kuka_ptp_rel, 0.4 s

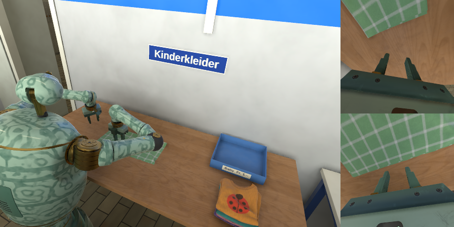R joints 88 35 -74 119 128 -129 131, 433 -121 898, 1 -1 -100, -5 -100 1, 44. L joints 103 34 -90 109 117 -118 -8, 517 155 911, 18 16 -97, -84 53 -7, 44. Torso joints 234. Base. Camera -312 -745 1665, 80 33 -51, 41 -91 6

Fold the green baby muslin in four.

R: PTP_REL {A1 0.94, A2 -7.38, A3 -1.50, A4 -3.75, A5 -0.77, A6 0.10, A7 3.01}
L: PTP_REL {A1 -2.90, A2 -2.68, A3 4.37, A4 -7.70, A5 0.10, A6 0.05, A7 -16.44}
